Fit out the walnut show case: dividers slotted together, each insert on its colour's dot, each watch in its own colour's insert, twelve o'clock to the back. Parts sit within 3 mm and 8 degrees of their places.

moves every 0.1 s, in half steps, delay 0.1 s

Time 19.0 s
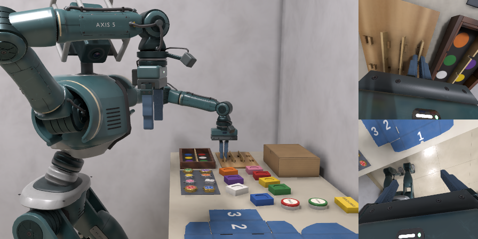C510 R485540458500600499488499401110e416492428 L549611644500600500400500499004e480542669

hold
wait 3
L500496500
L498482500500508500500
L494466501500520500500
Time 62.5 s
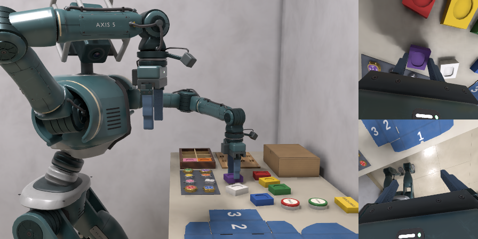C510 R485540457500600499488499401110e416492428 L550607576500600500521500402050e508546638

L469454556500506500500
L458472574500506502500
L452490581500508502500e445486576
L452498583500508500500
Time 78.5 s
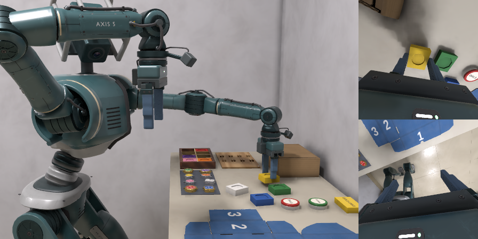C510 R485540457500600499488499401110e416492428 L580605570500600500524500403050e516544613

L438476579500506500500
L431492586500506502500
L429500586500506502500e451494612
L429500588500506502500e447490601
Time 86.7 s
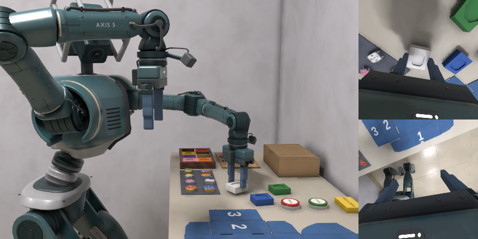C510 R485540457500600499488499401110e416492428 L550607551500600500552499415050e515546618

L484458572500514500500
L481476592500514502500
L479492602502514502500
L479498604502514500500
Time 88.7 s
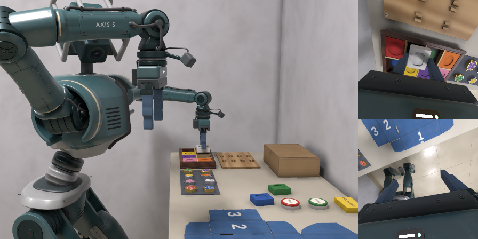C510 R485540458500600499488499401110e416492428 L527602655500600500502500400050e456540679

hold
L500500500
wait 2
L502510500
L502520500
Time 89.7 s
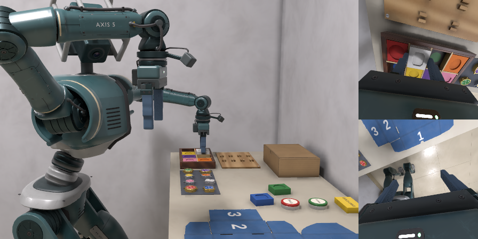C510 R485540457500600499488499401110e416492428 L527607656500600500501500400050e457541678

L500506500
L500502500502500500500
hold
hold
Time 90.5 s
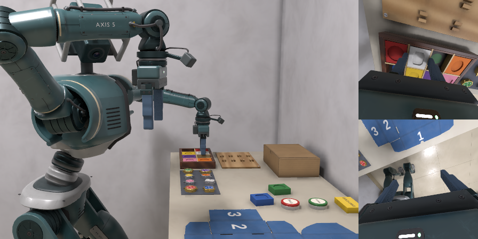C510 R485540457500600499488499401110e416492428 L527608655500600501501501400058e457541678

hold
L503494494500500500503
L507480481
L513474456500498500500
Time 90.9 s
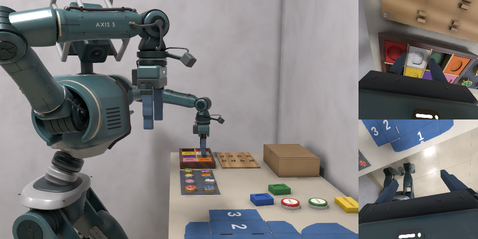C510 R485540458500600499488499401110e416492428 L527607655500600501501501400059e457541678

L520484426500496500500
L527496407
L531500400500498500500e571502473
L531500400500496500500e574500467
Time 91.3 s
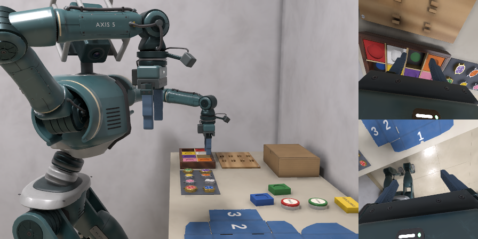C510 R485540458500600499488499401110e416492428 L533604635500600501504501400059e470542674

L529498399500496500500e573498463
L529500399498496500500
L531500398498496500500
L529500399500496500500
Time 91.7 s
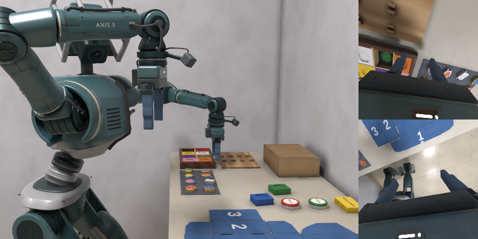C510 R485540458500600499488499401110e416492428 L540604613500600500507500400059e487542664

L529500399500496500500
L529500399
L531500398498498500500
L531500398498496500500
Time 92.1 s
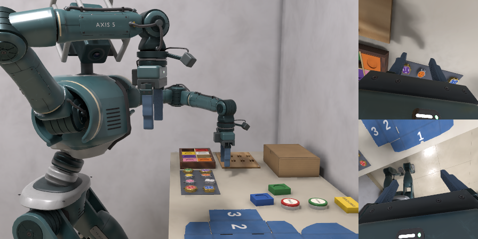C510 R485540458500600499488499401110e416492428 L546604593500600501509501400059e498543653

L529500399500496500500e552500415
L529500399500496498500e547496412
L531500400e539500411
L531500400498496500500e534502406
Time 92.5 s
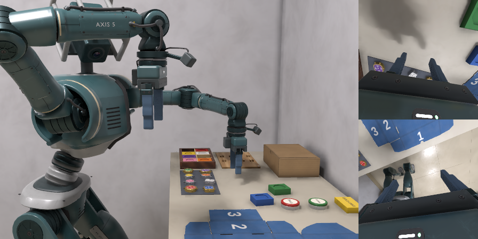C510 R485540457500600499488499401110e416492428 L553604568500600501512501401059e512544629

L529498399
L529500399500496500500
L529500399
L528500401498498498500
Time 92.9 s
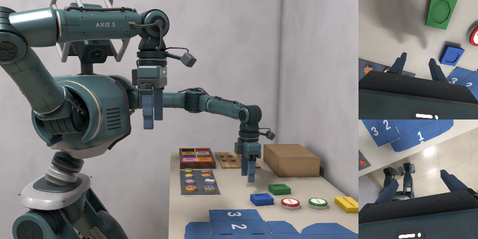C510 R485540458500600499488499401110e416492429 L560604546499600501515501401059e517545606

L528500403498496498500
L525504421
L517510444
L511510469
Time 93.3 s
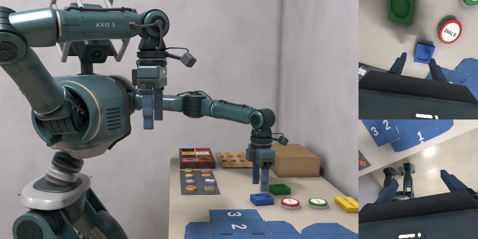C510 R485540457500600499488499401110e416492429 L565605529499600500517500401059e515545587

hold
hold
L500500502500498500500
L500500500
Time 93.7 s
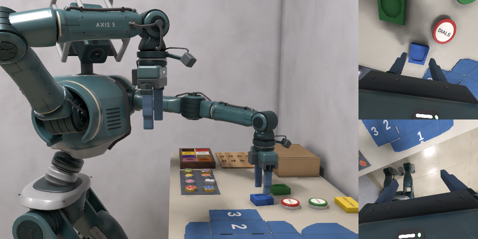C510 R485540458500600499488499401110e416492428 L566606527500600500517500402059e513546580

hold
hold
hold
L500508500
L500518500
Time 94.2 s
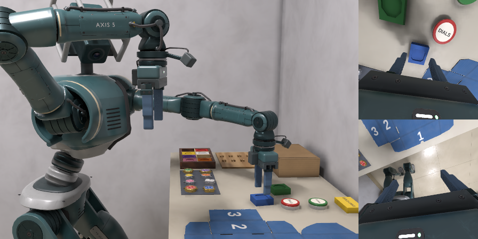C510 R485540458500600499488499401110e416492428 L566606527500600500518500402059e513546580

L500524500
L500522500
L500516500
L500512500
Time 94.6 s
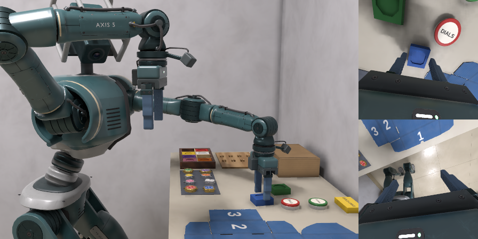C510 R485540458500600499488499401110e416492428 L566611527500600500518500402059e513549579

hold
hold
L500500500500500500487
hold
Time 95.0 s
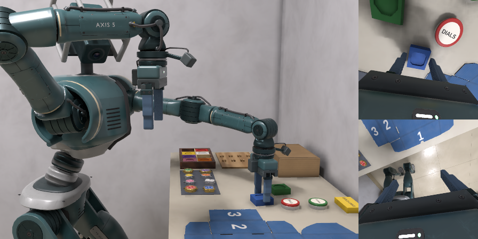C510 R485540458500600499488499401110e416492428 L566612527500600500518500402058e513549579

hold
hold
L500496500
L499476504500500500494e504482513
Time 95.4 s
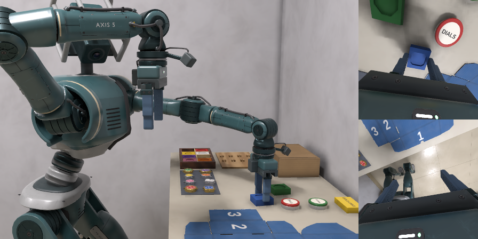C510 R485540458500600499488499401110e416492428 L566611527500600500518500402050e513549579

L496456513e511470532
L485450540500502500500
L475458569500504500500
L467474588
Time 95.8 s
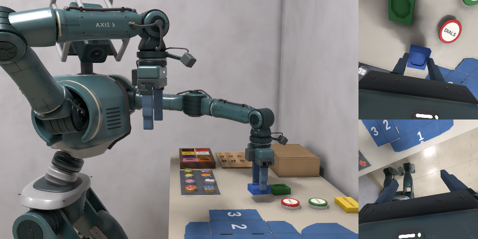C510 R485540457500600499488499401110e416492428 L563602535501600500516500401050e516543594

L464490597500502502500
L464498599500504502500e494492614
L462502599
L462500599502502502500
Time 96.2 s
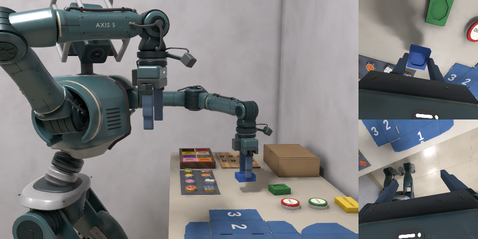C510 R485540457500600499488499401110e416492428 L554601556501600499514499401050e515542620

L464500599502504502500
L464502599
L462502599500504500500
L464500599
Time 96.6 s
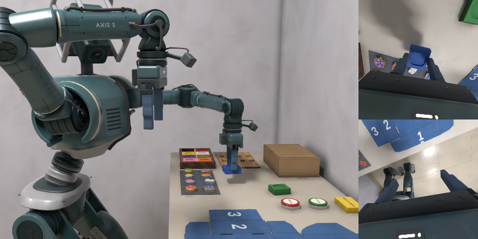C510 R485540458500600499488499401110e416492429 L546601578500600500512500401050e507543642

L464500599502502500500e444492582
L464500597502502502500e439490577
L464500597500504500500
L464500599500504500500
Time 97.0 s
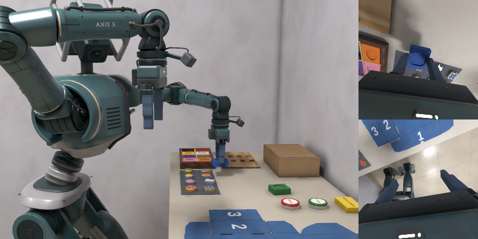C510 R485540457500600499488499401110e416492428 L538601600500600500509500400050e493542659

L464500599
L464500597502502502500
L464500597502504500500
L462500597
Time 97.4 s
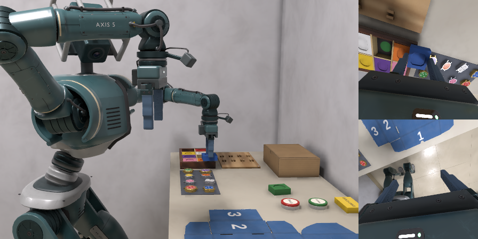C510 R485540458500600499488499401110e416492428 L530601619500600500507500400050e479541669

L462500597500502500500
L464500597500504502500
L464500597
L464500597502502500500
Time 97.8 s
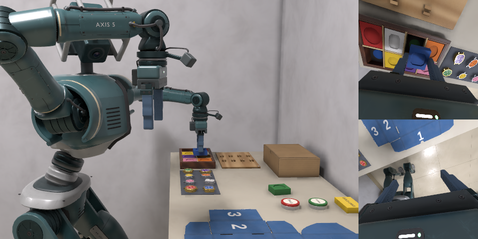C510 R485540457500600499488499401110e416492428 L521601643500600500505500400050e456540679

L464500597502504500500
L465500594e432498509
L467502588500502500500e441502505
L475504567e459500503
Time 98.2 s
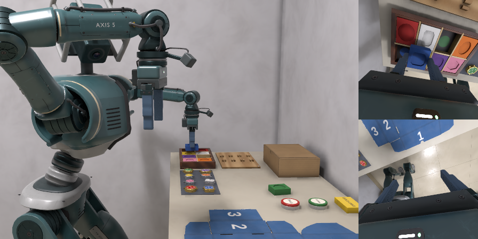C510 R485540458500600499488499401110e416492428 L514601661500600500503500400050e444539680

L485506544e478498500
L493506521502502500500e490500500
hold
hold
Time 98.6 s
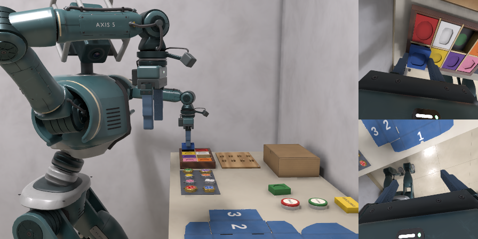C510 R485540457500600499488499401110e416492428 L511602669500600501501501400050e437539680

hold
hold
L502510500
L502520500
L502524500
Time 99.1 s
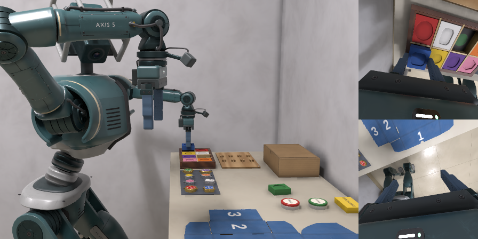C510 R485540457500600499488499401110e416492428 L511603669500600501501501400050e437539680

L500522500
L500518500
L500512500
L500506500
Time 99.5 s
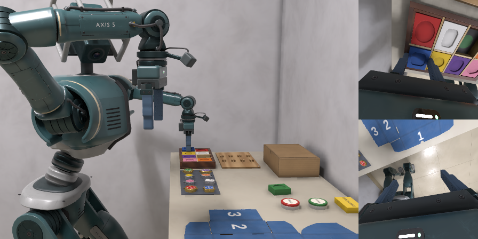C510 R485540458500600499488499401110e416492428 L511608669500600501501501400050e439539680

L500502500
hold
hold
L500500500500500502510
L500500500500500502506
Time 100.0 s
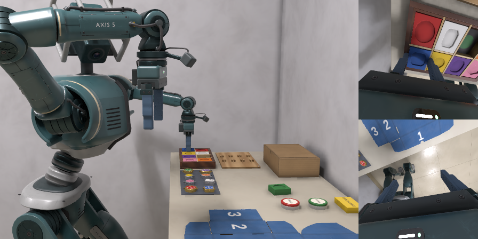C510 R485540457500600499488499401110e416492428 L511608669500600501501501400050e439539680

hold
hold
L505494493500500498503
L511480482
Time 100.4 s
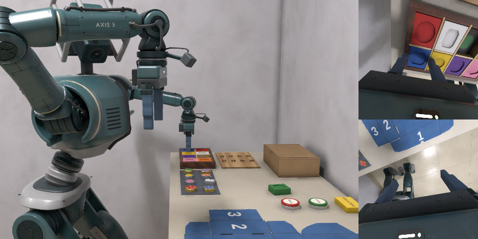C510 R485540458500600499488499401110e416492428 L511608669499600501501501400056e439539680

L525474457501498496500
L544484430501496494500
L555494414501496494500
L556500408499496494500
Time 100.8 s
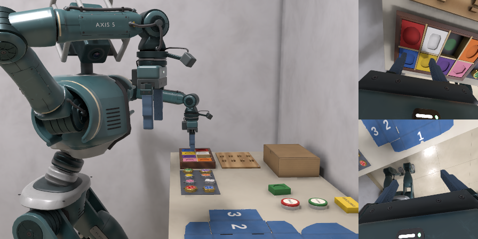C510 R485540457500600499488499401110e416492428 L518604658503600501503501400059e449540680

L556500406499496494500
L558500404499496492500
L558500404499496492500e585502475
L558500406499498492500e584500467
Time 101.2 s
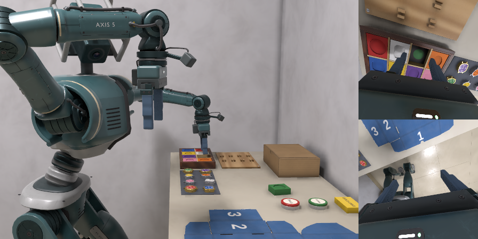C510 R485540458500600499488499401110e416492428 L531604637508600501506501400059e467541675

L558498406499498492500e586502459
L556500406501496494500e585506453
L558500406501496492500e584504445
L558500406499496492500e579502440
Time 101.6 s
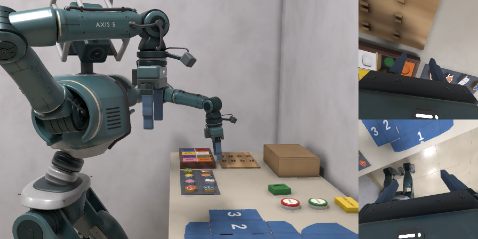C510 R485540458500600499488499401110e416492428 L544604616513599502509501400059e486542665

L558498406499496492500
L558498408499496492500
L558500406499498492500
L556500406501498492500
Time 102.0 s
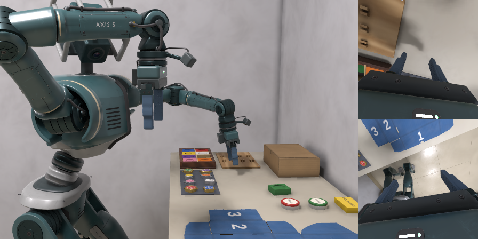C510 R485540458500600499488499401110e416492428 L557604596519598503512500401059e501543649

L556500406501496492500
L558500406499496492500e547496410
L558500406499496492500e542500402
L558498406499496492500e535502398
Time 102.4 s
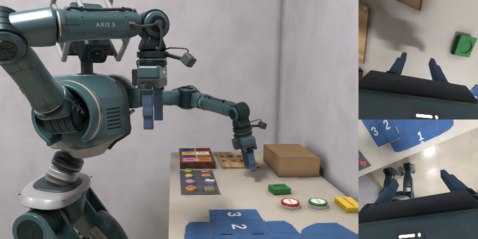C510 R485540458500600499488499401110e416492428 L570604575524597504515500401059e512544629

L556500408501498492500
L557498410501498492500
L547502425501498494500
L533508449499498496500
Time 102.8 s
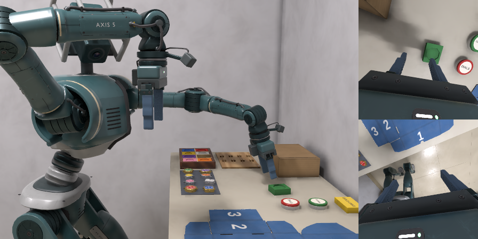C510 R485540457500600499488499401110e416492428 L582604555528596505517500401059e517545605

L521508473499498496500
L510504489
hold
L500500502
